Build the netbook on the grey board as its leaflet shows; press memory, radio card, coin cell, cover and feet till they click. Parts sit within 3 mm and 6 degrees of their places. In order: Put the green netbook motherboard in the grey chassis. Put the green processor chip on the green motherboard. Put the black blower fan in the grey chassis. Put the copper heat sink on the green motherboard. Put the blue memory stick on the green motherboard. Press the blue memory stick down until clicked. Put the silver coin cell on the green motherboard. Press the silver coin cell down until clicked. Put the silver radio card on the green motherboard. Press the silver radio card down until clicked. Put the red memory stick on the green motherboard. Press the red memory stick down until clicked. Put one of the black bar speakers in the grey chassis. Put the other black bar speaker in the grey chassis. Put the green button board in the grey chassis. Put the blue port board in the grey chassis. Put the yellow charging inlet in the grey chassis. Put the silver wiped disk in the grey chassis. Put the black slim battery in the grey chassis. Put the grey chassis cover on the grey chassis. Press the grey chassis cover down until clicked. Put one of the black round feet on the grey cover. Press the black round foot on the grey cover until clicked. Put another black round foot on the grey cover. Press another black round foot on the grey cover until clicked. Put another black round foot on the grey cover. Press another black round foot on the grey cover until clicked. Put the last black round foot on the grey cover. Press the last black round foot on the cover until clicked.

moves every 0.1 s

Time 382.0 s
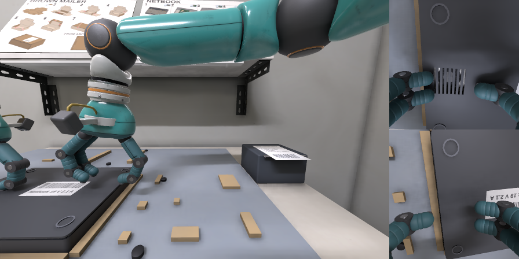C508 R458528306487599499401487499046t500468630i512531630m488531630e542461303 L406531307500600501600500500045t500532629i512469631m488470631e364456246 E500508

R488503499500500490500 Lm500497501
R487504499500500488500
R491507499500500492500
R497509500
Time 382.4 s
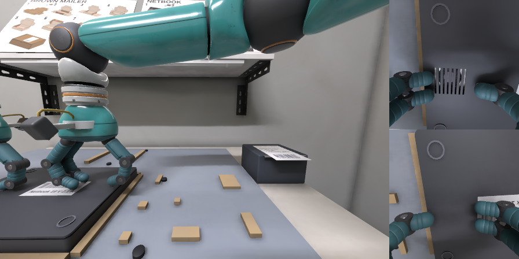C508 R455530306500600499400500499046t500468630i512531630m488531630e529461299 L406531307500600501600500500045t500532629i512469631m488469631e365456246 E500508

R500510501 L499505500
R500509501 L499507500m500497501
R499509500 L499509500
R499511500 L499512500t500501500
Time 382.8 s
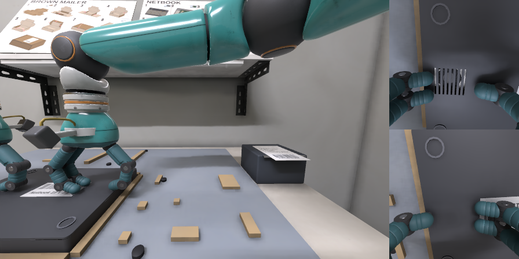C508 R454532306499600500400499499046t500467629i512530630m488530630e529463299 L405532307499600501600501500046t500532629i512469630m488469630e364457246 E500508

R499510500
R500508500e499501501 L499509499
R500502500i500501502m500501502e500497501 L499503499m500497503
R500494500e500493500 L499495499t500500502
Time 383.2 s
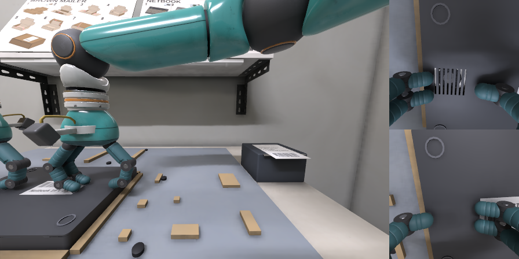C508 R455531306500600499400500499046t500468629i512531630m488531630e529461299 L406530307500600501600500500046t500532629i512469630m488469630e364456246 E500508

R499486500e501492500 L499487500
R499481500e501491500 L500482500i500499501m500499501
R501488499e500494500 L501488499t500500499i500501499m500502499
Ri500499499m500499499 Li500502499
